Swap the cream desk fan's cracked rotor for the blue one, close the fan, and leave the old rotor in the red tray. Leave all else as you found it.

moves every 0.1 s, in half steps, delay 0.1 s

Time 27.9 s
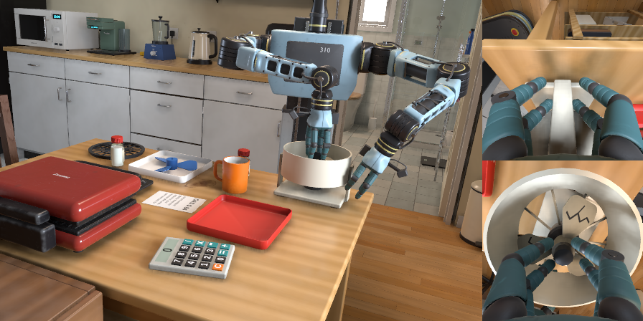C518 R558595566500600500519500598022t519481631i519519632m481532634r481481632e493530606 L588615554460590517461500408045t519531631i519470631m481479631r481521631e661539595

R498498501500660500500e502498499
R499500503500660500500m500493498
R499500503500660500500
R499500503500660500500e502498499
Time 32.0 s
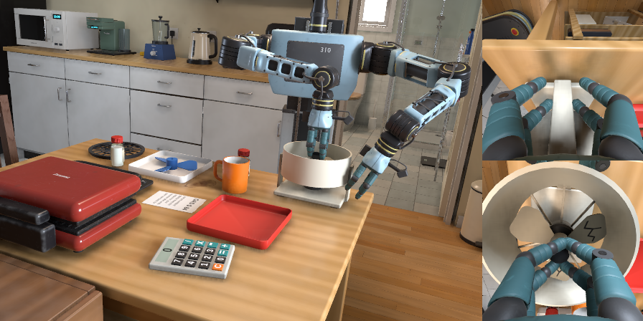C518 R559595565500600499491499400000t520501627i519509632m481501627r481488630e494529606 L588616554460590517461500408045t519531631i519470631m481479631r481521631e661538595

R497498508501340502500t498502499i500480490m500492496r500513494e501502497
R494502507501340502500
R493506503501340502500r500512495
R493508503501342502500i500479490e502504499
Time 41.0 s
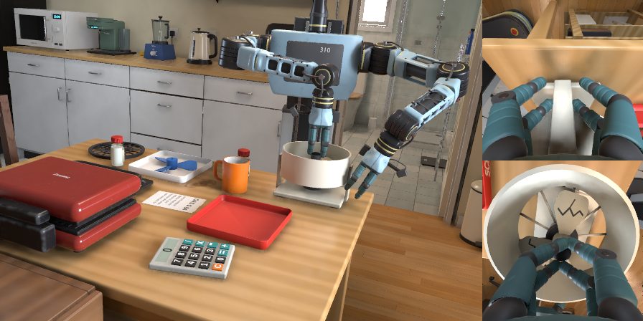C518 R559594566500600500491500600000t520501628i519511632m481501627r481490629e494531606 L587615554460590517461500408045t519531631i519470631m481479631r481521631e661538595

R497508499500350500500
R497508499500390500500
hold
hold
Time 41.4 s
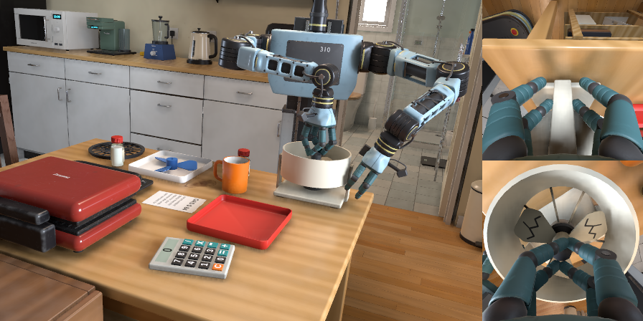C518 R559594566500600500431500572000t520501628i519511632m481501627r481490629e494531606 L588615554460590517461500408045t519531631i519470631m481479631r481521631e661538595

hold
hold
R498508501500500500500
Rt499502499i500482492m500497499r500509496
R498508501500502500500t499494502i500492496m500505502r500502499
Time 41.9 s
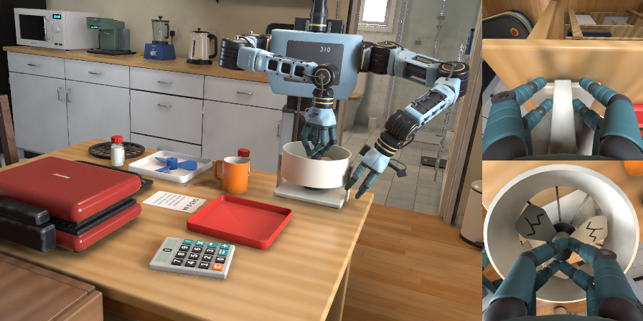C518 R559594566500600500429500570000t520501628i519511631m481501627r481490629e494531606 L588615554460590517461500408045t519531631i519470631m481479631r481521631e661538595

R498508501500506500500t499484503i500503499m500514504r500494501
R500508500500508500500t499482503i500508500m500517504r500492502
R500506500500520500500t499482503m500517504r500492502
R500502500500540500500t499487502m500514503r500493502
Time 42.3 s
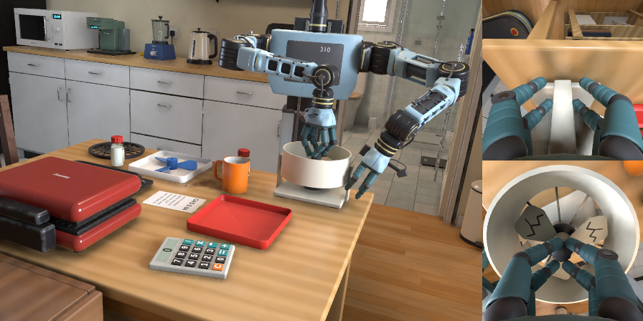C518 R558594566500600500430500572013t519486630i519515631m481513630r481485630e494531606 L588616554460590517461500408045t519531631i519470631m481479631r481521631e661538595

R499498503499572498500t499496500m500505501r500497500e501494497
R499498503499608498500t500501500m500499500r500499500
R499500503500636500500t500503500
R499500503500652500500e504496499
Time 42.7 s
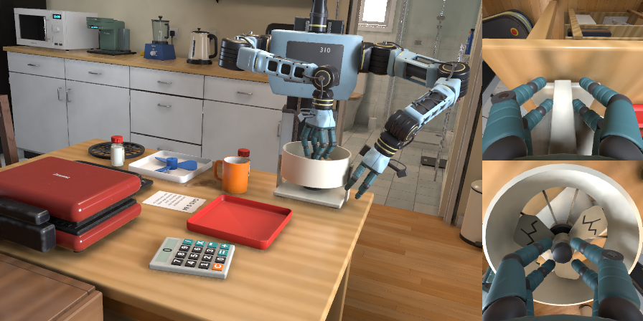C518 R558595566500600500466500594023t519480631i519519631m481520631r481481631e494531606 L587616554460590517461500408045t519531631i519470631m481479631r481521631e661539595

R499500503500658500500
R499500503500658500500
R499500503499660498500
R498500501499660498500e501498497
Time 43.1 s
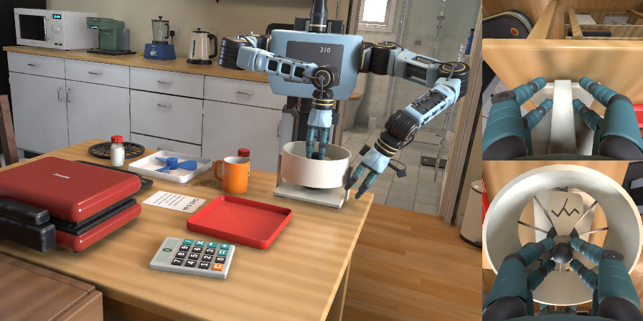C518 R558595566500600500550500586021t519481631i519519631m481519631r481481631e494531606 L587616554460590517461500408045t519531631i519470631m481479631r481521631e661538595

R500498500500660500500
R500498500500660500500
R501498502500660500500
R499500503499660498500e499498498
